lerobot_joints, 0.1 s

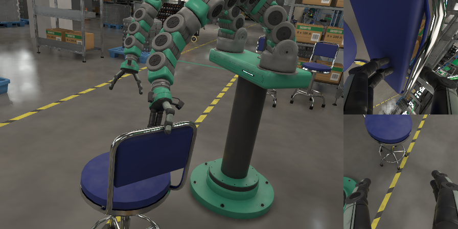R joints -17 19 22 22 32 9 -38, 695 -69 685, 25 53 -81, 96 -27 11, 126, tips 0 -75 146, 12 74 147, -12 74 147. L joints -24 20 30 17 74 -18 141, 712 550 753, 18 75 -64, -20 66 72, 50, tips 0 40 145, 12 -32 146, -12 -23 146. Camera 955 1224 1122, -34 -85 -39, -94 33 9
{"right_j1.pos": -16.9, "right_j2.pos": 19.1, "right_j3.pos": 21.9, "right_j4.pos": 22.4, "right_j5.pos": 32.3, "right_j6.pos": 9.0, "right_j7.pos": -37.7, "right_grip.pos": 100, "right_thumb_x.pos": 0.0, "right_thumb_y.pos": -74.9, "right_thumb_z.pos": 145.6, "right_index_x.pos": 11.5, "right_index_y.pos": 73.6, "right_index_z.pos": 146.7, "right_middle_x.pos": -11.5, "right_middle_y.pos": 73.6, "right_middle_z.pos": 146.7, "left_j1.pos": -24.4, "left_j2.pos": 19.8, "left_j3.pos": 30.1, "left_j4.pos": 16.9, "left_j5.pos": 74.4, "left_j6.pos": -17.7, "left_j7.pos": 140.9, "left_grip.pos": 40, "left_thumb_x.pos": 0.0, "left_thumb_y.pos": 40.0, "left_thumb_z.pos": 145.2, "left_index_x.pos": 11.5, "left_index_y.pos": -32.0, "left_index_z.pos": 146.1, "left_middle_x.pos": -11.5, "left_middle_y.pos": -23.0, "left_middle_z.pos": 145.6}

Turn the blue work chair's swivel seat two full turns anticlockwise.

{"right_j1.pos": -16.9, "right_j2.pos": 19.1, "right_j3.pos": 21.9, "right_j4.pos": 22.4, "right_j5.pos": 32.3, "right_j6.pos": 9.0, "right_j7.pos": -37.7, "right_grip.pos": 100, "right_thumb_x.pos": 0.0, "right_thumb_y.pos": -74.9, "right_thumb_z.pos": 145.6, "right_index_x.pos": 11.5, "right_index_y.pos": 73.6, "right_index_z.pos": 146.8, "right_middle_x.pos": -11.5, "right_middle_y.pos": 73.6, "right_middle_z.pos": 146.8, "left_j1.pos": -27.7, "left_j2.pos": 20.7, "left_j3.pos": 29.3, "left_j4.pos": 15.7, "left_j5.pos": 86.5, "left_j6.pos": -20.8, "left_j7.pos": 143.4, "left_grip.pos": 28, "left_thumb_x.pos": 0.0, "left_thumb_y.pos": 30.8, "left_thumb_z.pos": 144.4, "left_index_x.pos": 11.5, "left_index_y.pos": -24.4, "left_index_z.pos": 145.2, "left_middle_x.pos": -11.5, "left_middle_y.pos": -15.9, "left_middle_z.pos": 144.1}
